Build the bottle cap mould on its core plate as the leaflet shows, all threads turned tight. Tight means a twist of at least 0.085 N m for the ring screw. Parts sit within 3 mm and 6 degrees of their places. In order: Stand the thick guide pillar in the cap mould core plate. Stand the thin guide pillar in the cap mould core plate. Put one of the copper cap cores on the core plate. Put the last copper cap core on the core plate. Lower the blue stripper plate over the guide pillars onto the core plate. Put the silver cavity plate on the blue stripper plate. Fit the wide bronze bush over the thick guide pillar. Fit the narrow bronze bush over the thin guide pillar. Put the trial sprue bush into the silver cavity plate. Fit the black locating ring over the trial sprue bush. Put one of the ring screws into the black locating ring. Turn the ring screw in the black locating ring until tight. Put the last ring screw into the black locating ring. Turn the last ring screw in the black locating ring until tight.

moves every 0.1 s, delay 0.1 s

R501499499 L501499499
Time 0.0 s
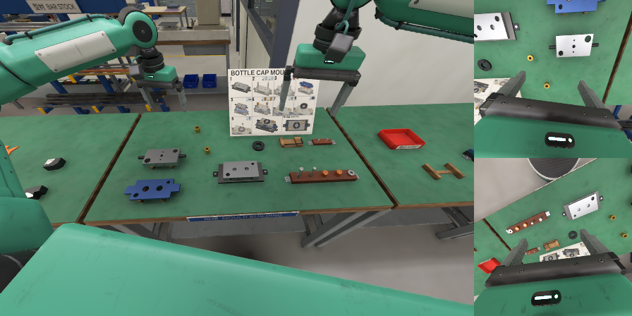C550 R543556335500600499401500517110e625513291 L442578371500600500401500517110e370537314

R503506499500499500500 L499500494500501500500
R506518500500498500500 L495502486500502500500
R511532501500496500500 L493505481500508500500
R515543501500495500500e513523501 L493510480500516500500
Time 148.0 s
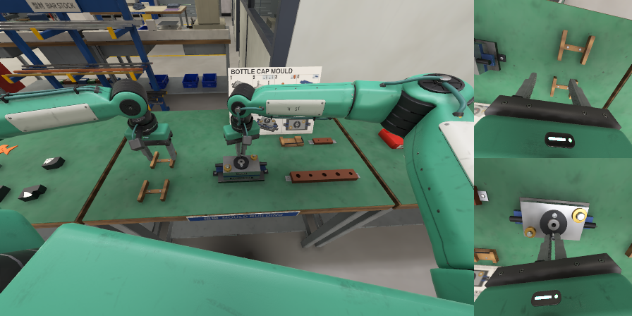C550 R505613350500600499405500469008e592544320 L437605338499600499400499495067e355546296

hold
hold
hold
R501501499
R501504499
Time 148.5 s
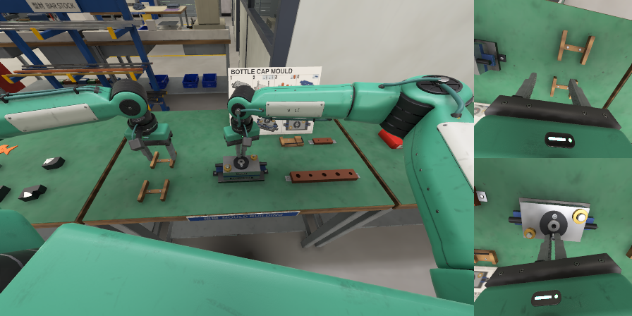C550 R505614349500600499405500469008e592544320 L437605338499600499400499495067e355546296

R501505499
R501504499
R501502498
hold
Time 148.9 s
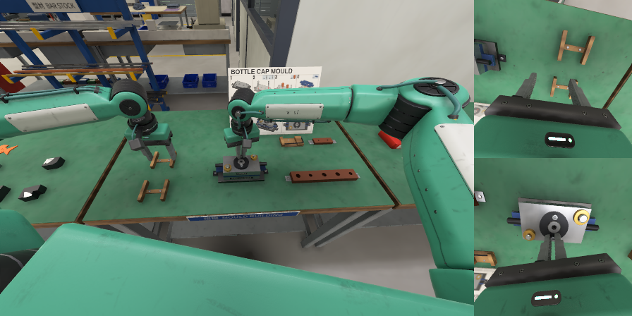C550 R505616350500600499405500469008e592546320 L437605338499600499400499495067e355546296

hold
R501501499500523500500
R500501499500547500500e497494500
R500501499500556500500
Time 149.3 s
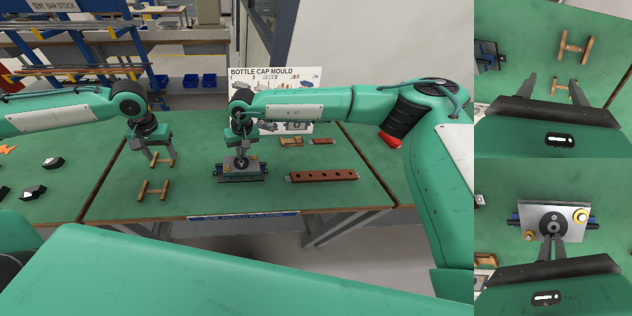C550 R505616350500600499402500481008e592545320 L437605338499600499400499495067e355546296

R500501499500557500500
R500501499500557500500
R500501499500557500500
R500501499500558500500e496493500
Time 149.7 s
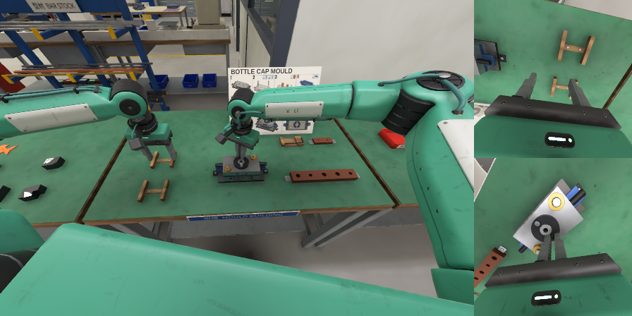C550 R505616350500600499420500560008e591542320 L437605338499600499400499495067e355546296

R500501499500558500500
R500501499500557499500
R500501499500557500500
R501501499500557500500e497491499
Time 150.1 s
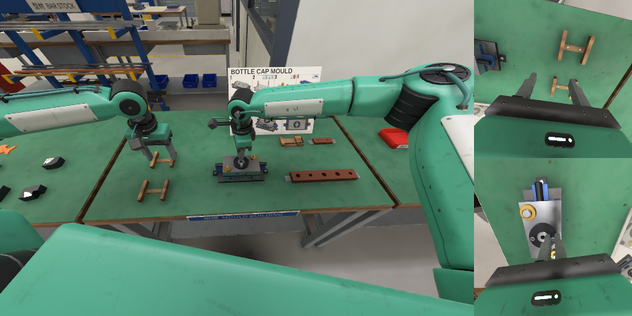C550 R504616350500600499492501600008e590539320 L437605338499600499400499495067e355546296

R501501499500557500500
R501501499500557500500
R501501499500557500500
R501501499500557499500
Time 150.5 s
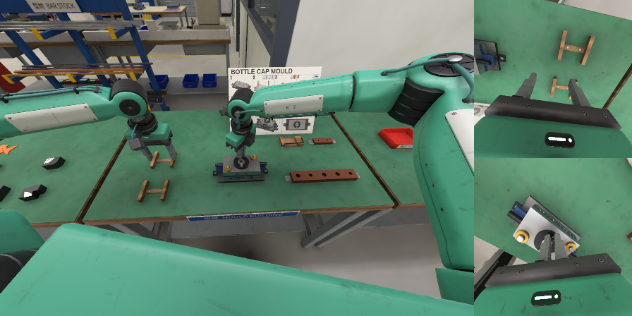C550 R505616350500600499569501572008e589535319 L437605338499600499400499495067e355546296

R501501499500558499500e493489499
R501501499501558499500
R501501499501557499500
R501500499500557500500
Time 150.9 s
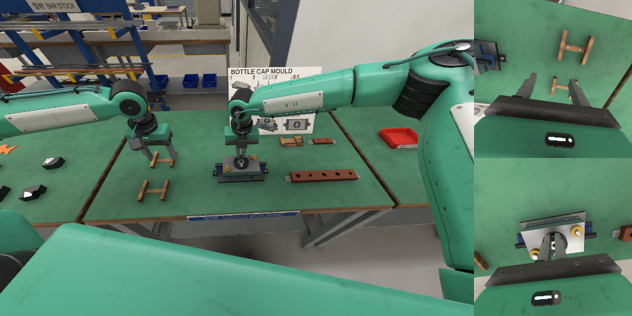C550 R505616350500600499600500496008e587530319 L437605338499600499400499495067e355546296

R501500499500557500500e492488498
R501500499500557500500
R501500499500557500500
R501500499500557499500
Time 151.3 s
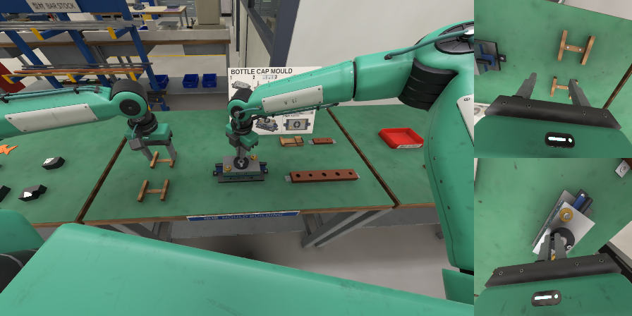C550 R505616350500600499563499423008e585525317 L437605338499600499400499495067e355546296

R501500499500553499500
R501500499500533500500
R501500499500512500500
hold
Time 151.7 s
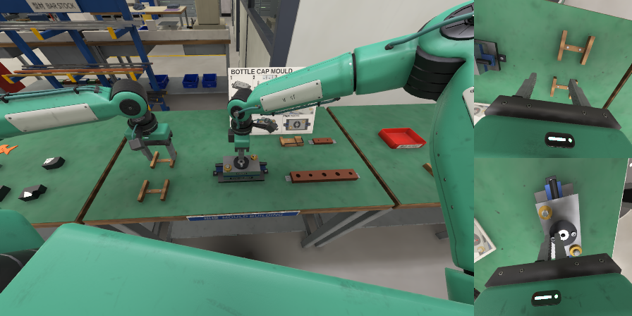C550 R505616350500600499498499400008e582520316 L437605338499600499400499495067e355546296

hold
R501500499501500500512
hold
hold
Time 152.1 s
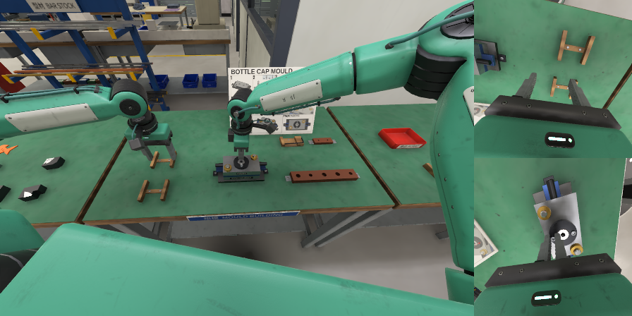C550 R505616350500600499496499400018e581519316 L437605338499600499400499495067e355546296

R501499499
R501499499500495500500
R501499499500475500500
R500499499500454500500
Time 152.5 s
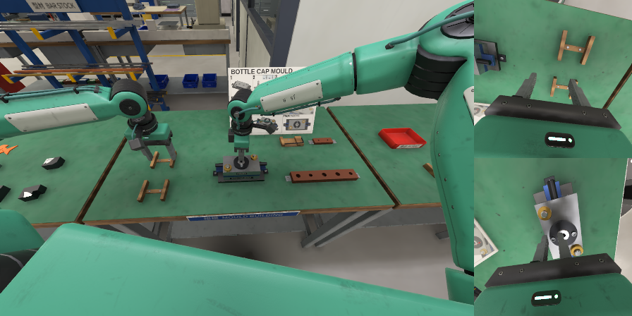C550 R505616350500600499499499400020e581520316 L437605338499600499400499495067e355546296

R501499499500444500500e507515504
R501499499500442501500
R501499499500441501500
R501500498500441500500
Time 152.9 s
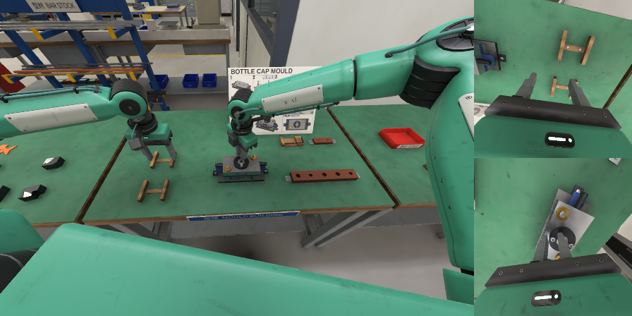C550 R505616350500600499568500426020e585525317 L437605338499600499400499495067e355546296

R500499499500441500500
R500499499500442500500e503512503
R501499499500442500500
R501499498500441501500
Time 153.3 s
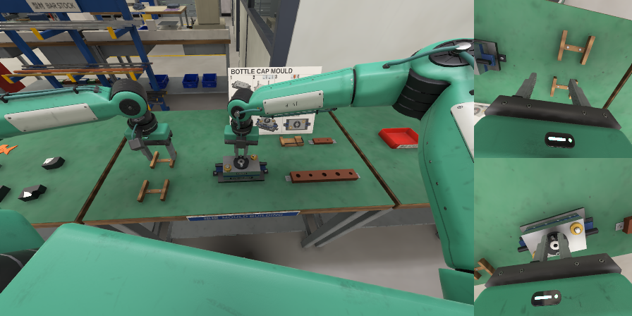C550 R505616350500600499600500505020e587531318 L437605338499600499400499495067e355546296

R501499498500441501500
R500499499500441501500
R500499499500442500500e500510502
R501500499500442500500
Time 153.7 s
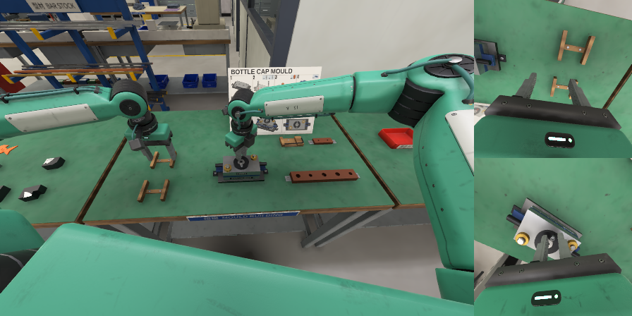C550 R505616350500600499560501580020e590537319 L437605338499600499400499495067e355546296

R501499499500441501500
R501499499500441501500
R501499499500441500500e501507501
R500499499500442500500
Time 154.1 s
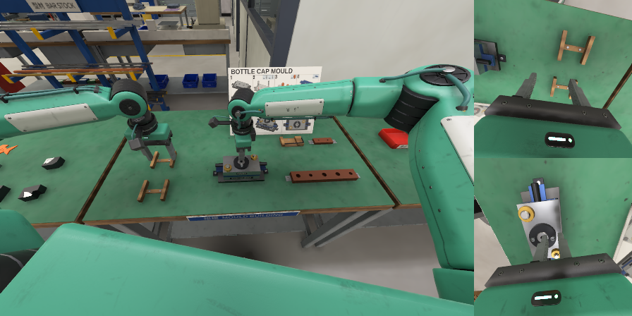C550 R505616350500600499478501597020e591541320 L437605338499600499400499495067e355546296

R500499499500442501500
R501500498500441501500
R501499498500441500500e499505501
R500499499500441500500
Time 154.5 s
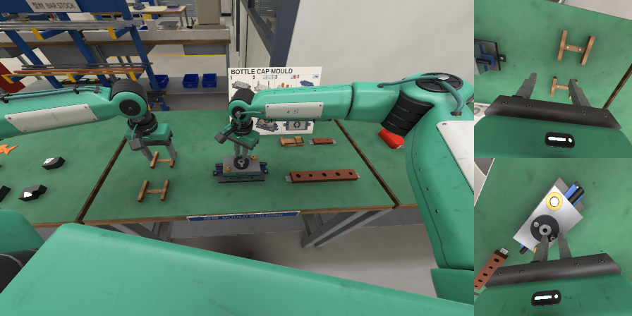C550 R505616350500600499411500546020e592544320 L437605338499600499400499495067e355546296

R500499499500441500500
R501499499500446500480
R501499499500466500500
R501499499500487500500
